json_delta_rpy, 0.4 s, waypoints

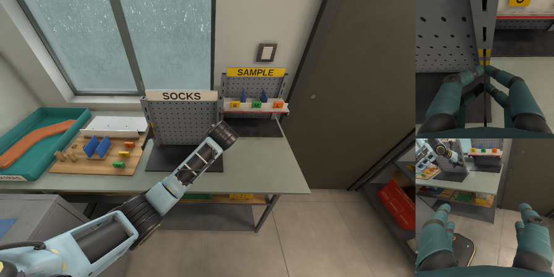R 182 -403 267, 79 40 -48, 42 -90 -5, 112, tips 19 -66 131, 19 66 131, -19 66 131, -19 -66 131. L 651 65 133, 73 12 -67, 15 -99 0, 0, tips 19 6 130, 19 -7 131, -19 -6 130, -19 7 130. Base. Head 11 44. Camera 133 14 614, 71 14 -69, 19 -98 0

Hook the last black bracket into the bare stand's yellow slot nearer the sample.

{"right": {"position": {"x": -0.1, "y": 0.0, "z": 0.0}, "rotation": {"roll": -0.1, "pitch": 0.0, "yaw": 0.0}}, "left": {"position": {"x": 10.3, "y": 0.5, "z": 0.0}, "thumb": {"thumb_x": 0.0, "thumb_y": -20.0, "thumb_z": -11.9}, "index": {"index_x": 0.0, "index_y": 31.9, "index_z": -21.6}, "middle": {"middle_x": 0.0, "middle_y": 30.7, "middle_z": -21.5}, "ring": {"ring_x": 0.0, "ring_y": -29.9, "ring_z": -21.9}}, "base": {"forward": 0.2, "left": 0.2, "turn_left": 0.0}}
